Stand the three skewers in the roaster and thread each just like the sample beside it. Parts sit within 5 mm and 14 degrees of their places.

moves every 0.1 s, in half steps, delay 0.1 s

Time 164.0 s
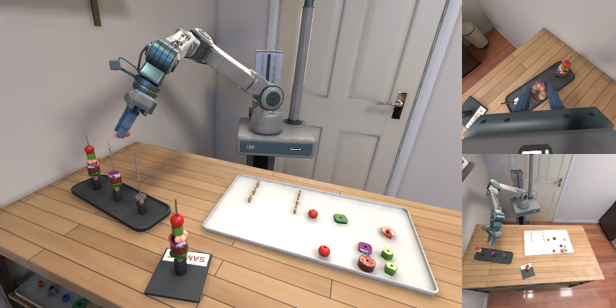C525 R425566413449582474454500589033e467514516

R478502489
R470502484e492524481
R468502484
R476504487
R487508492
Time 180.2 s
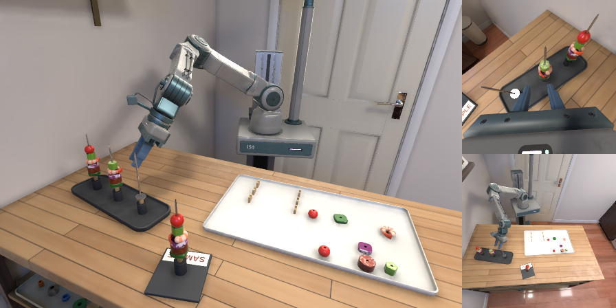C525 R436587412449582473453500588035e464519514

R615512486500470500500e510482501
R615516484500462498500e506490499
R615516482502460498500e505494495
R614516480502460500500e505498491
R612516478500460500503e506502485
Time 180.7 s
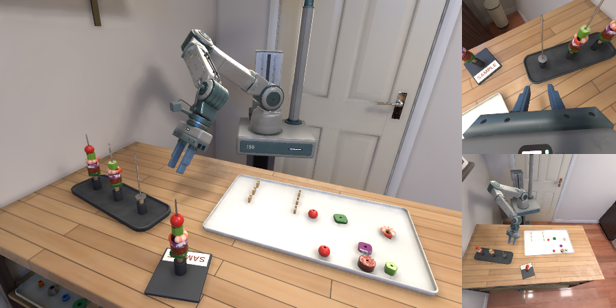C525 R465590409459582460430500571035e467515514

R612516478500460500500e506504481
R612516480500460498500e505506477
R614516480500460498500e507510473
R614516480500460500500e508512469
R614516480500458500500e510514465
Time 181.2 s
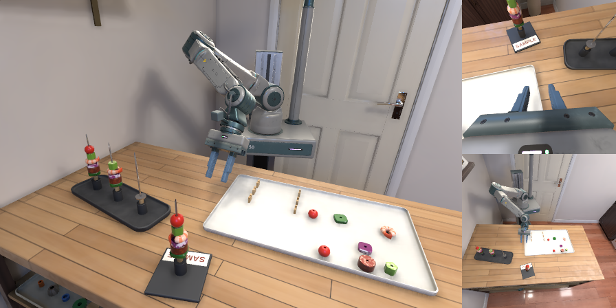C525 R494594404475582448410500543038e469516508

R615516482500460500500e511514460
R615518484500460498500e513518458
R615516482500460500500e514520454
R615516482500460500500e518522451
R615516482500460500500e522522449
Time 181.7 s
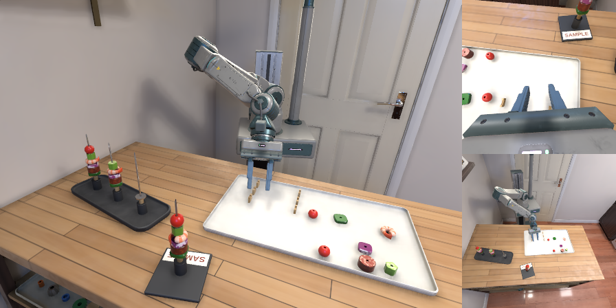C525 R523598400495582443400499509038e472520498

R615518484500460498500e526524448
R613516484500460498500e530524446
R605514485500468500500e532522448
R595512486500476500503e534520449
R569510491500486500500e530514462
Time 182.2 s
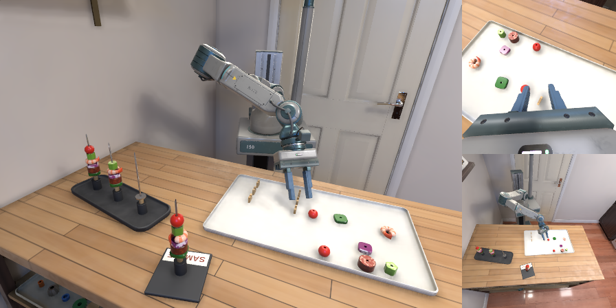C525 R551602396513582444403500477038e479526484

R544506495e521508475
R518502498500498500500
hold
R500500500
hold
hold
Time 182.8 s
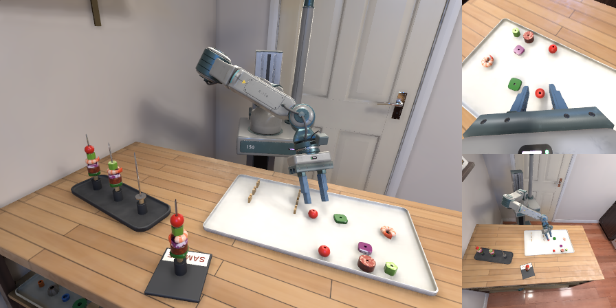C525 R559604395516582445404500472041e484528479

hold
R500510500
R500522500500500500497
R500538500
R500546500500500500497
R500544502e497530488
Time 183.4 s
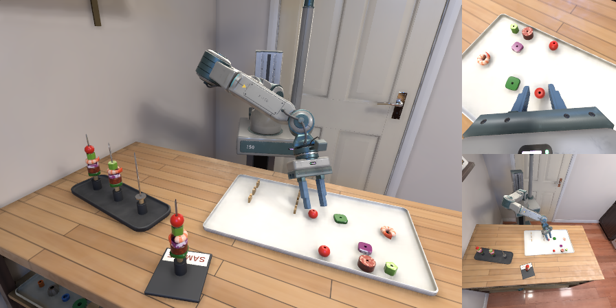C525 R559609395516582445404500472035e484529477

R500532502500500500497
R500516502
R500506500
hold
R500500500500500500497
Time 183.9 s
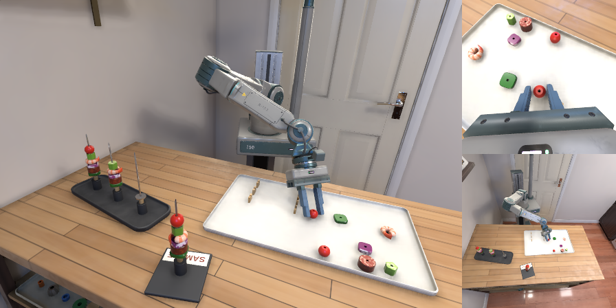C525 R559615395516582445404500472032e484534476

R500498500500500500496
hold
R500498500500500500497
hold
R500500500
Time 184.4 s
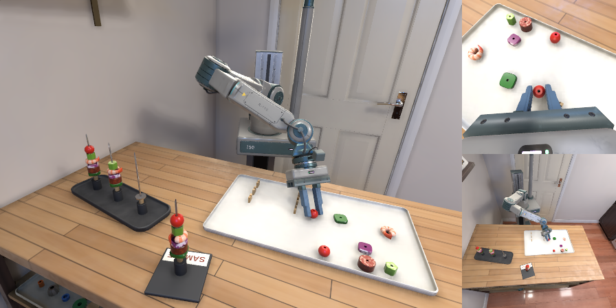C525 R559615395516582445404500472026e484534476

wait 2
R500488500
R496470500
R482446502e489468526
R464428504e479460541
R436422508500504498500e467456558
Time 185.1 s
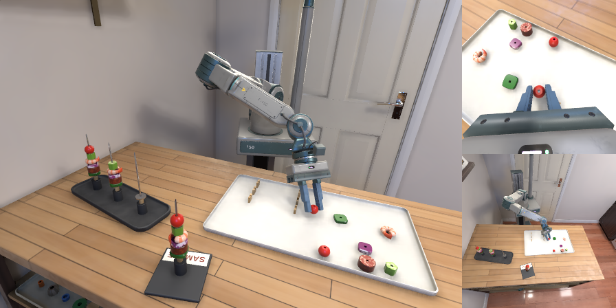C525 R557607395516582445404500472025e482528480

R417428510500508498500e462458569
R399440512500518500500e464462571
R391450513500530500500e472464566
R387460514500538500500e477466561
R383468514500540500500e481470559
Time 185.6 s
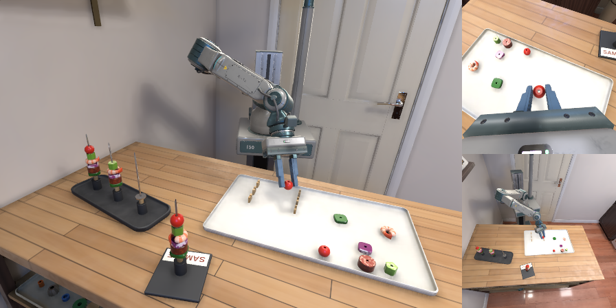C525 R534591398508582443401500487025e474518497

R381472515500540500500e486472554
R381472517500540500500e488474552
R381472517500540502500e492476547
R381472517500540502500e495480541
R381474517500542500500e496482537
